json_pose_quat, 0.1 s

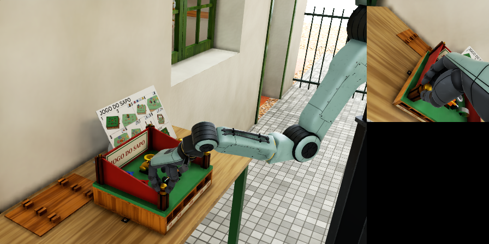R 691 -68 178, -2 -9 -100, 69 -72 5, 13, tips 19 40 148, 31 71 149, 8 72 150, -14 51 67. Base. Camera 917 861 857, -27 -87 -42, -96 28 4
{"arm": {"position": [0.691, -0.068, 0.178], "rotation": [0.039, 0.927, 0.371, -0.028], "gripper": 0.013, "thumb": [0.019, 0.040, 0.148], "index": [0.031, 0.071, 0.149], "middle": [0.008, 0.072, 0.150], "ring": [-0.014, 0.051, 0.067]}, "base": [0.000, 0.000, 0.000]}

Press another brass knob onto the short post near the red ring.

{"arm": {"position": [0.691, -0.068, 0.176], "rotation": [0.039, 0.927, 0.371, -0.027], "gripper": 0.000, "thumb": [0.020, 0.055, 0.143], "index": [0.029, 0.065, 0.147], "middle": [0.008, 0.062, 0.146], "ring": [-0.014, 0.052, 0.067]}}
